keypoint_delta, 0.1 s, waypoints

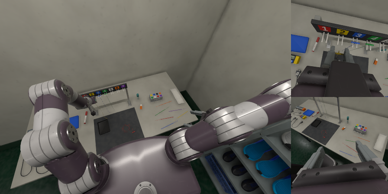R 280 643 281, -65 59 48, 55 -6 83, 94. L -416 709 462, -21 78 59, 94 0 33, 29. Camera 1830, 0 82 57, 100 0 0

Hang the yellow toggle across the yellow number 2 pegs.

R500500499501500502502500501 L497496508495500499504500503
